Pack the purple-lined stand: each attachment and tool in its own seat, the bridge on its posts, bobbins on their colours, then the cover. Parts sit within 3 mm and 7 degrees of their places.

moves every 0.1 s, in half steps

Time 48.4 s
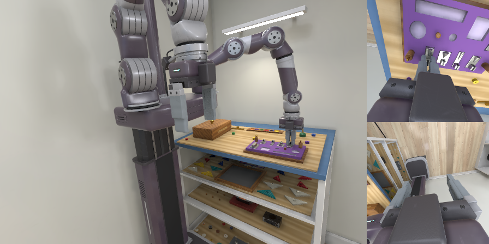C514 R504528345500600500434500425094e475420384 L621594455500600500424500565011e598470459

L497504500500500500510
L499504501500500500509
hold
hold
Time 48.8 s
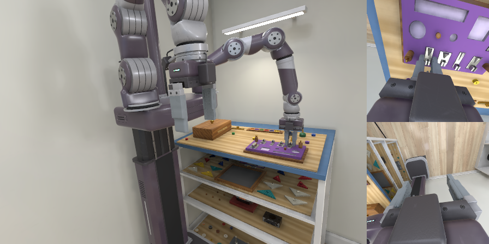C514 R504528345500600500434500425094e475420384 L621595455500600500424500565020e598471459

L499494501
L505474510501496499500
L512454525503492497500
L532452560506484497500
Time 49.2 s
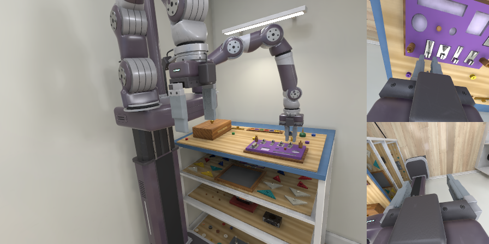C514 R504528344500600500434500425094e475420384 L623589459501600502421500562020e597467460

L550460593510476498530
L562476613511470497500
L566490620514468494500
L568498621515466492500
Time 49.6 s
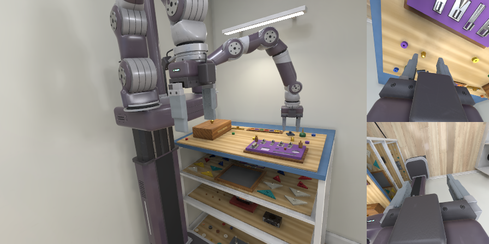C514 R504528345500600500434500425094e475420384 L634585479502600509411498546050e598466473

L568498621515466492500
L562500613512470493500
L553504599511476494500
L538516571508484494500
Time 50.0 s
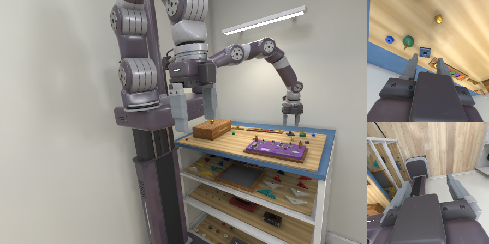C514 R504527345500600500434500425094e475420384 L648586504504598518403499525050e600475484

L521526542505490494500
L508522518
hold
hold
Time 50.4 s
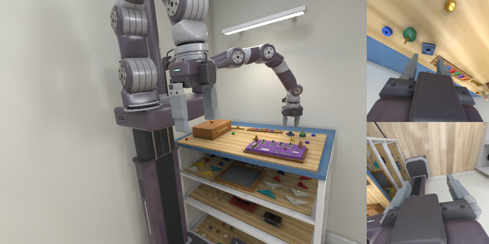C514 R504528345500600500434500425094e475420384 L650590508505598520402500522050e601481487

hold
hold
hold
L500518500500500500478
L500538497
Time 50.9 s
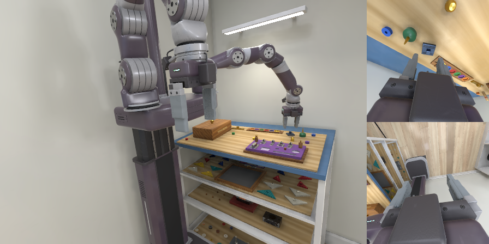C514 R504528345500600500434500425094e475420384 L651591508505598520402500522048e602483487

L499544499
L499532499
L497518500
hold
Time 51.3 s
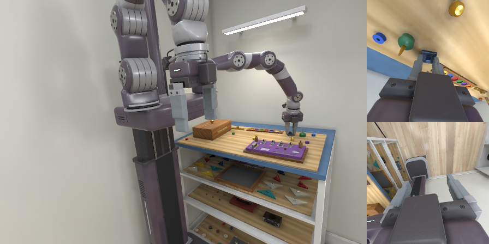C514 R504528345500600500434500425094e475420384 L651599508505598520402500522028e602490486

hold
L497496500500500500479
L497498500
hold
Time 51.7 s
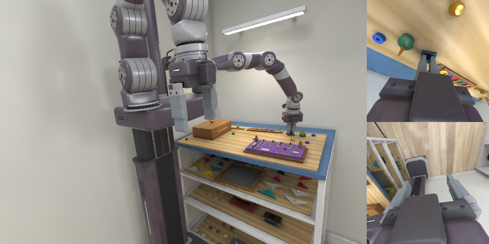C514 R504528345500600500434500425094e475420384 L651599508505598520402500522011e602490487

hold
hold
L497498500500500500504
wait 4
L490474493500496500500
L477452484500488500500
L453440462499476499500
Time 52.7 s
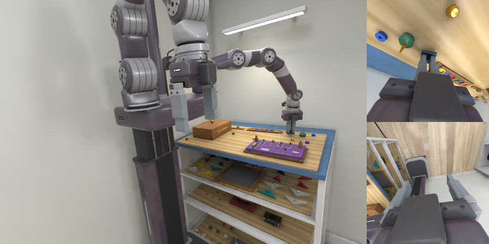C514 R504528345500600500434500425094e475420384 L649594506504598520402500518011e602484486

L426444439497466500500
L407458421496456502500
L398476416496450502500
L397490414496446502500
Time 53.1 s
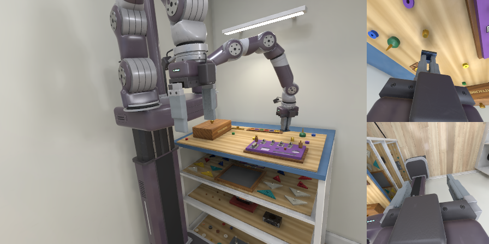C514 R504528345500600500434500425094e475420384 L632586492499598519401501489011e598468477

L395496413497446503500
L395498413499444501500
L395498413499444501500
L395498413500446503500
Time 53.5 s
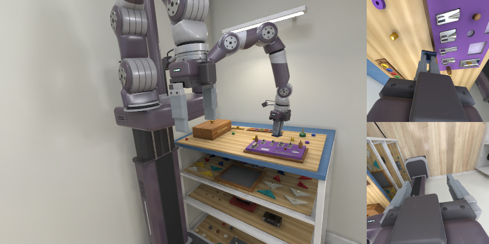C514 R504528345500600500434500425094e475420384 L612586474492598516412501452011e594463465

L395500416500450503500
Re500502500 L406502422500458503500e484492435
L420508433500468503500
L443518455500478503500
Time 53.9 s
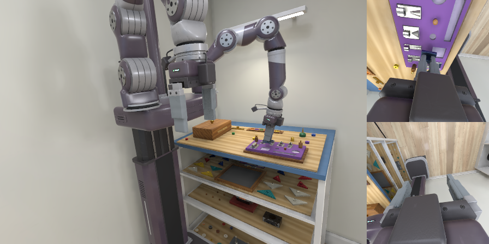C514 R504528344500600500434500425094e475420384 L593586457486598515430501428011e590461452

L465526476499486501500
L485520489
L494508497
hold
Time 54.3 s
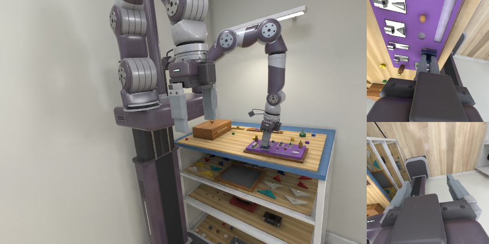C514 R504528344500600500434500425094e475420384 L589590454484598513435500424011e590464448

hold
hold
L497502500
L499506501
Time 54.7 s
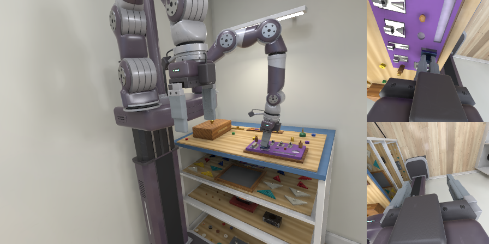C514 R504528344500600500434500425094e475420384 L589591454484598513435500424011e590465448

L500508500
L500506500
L499504501
L499506501
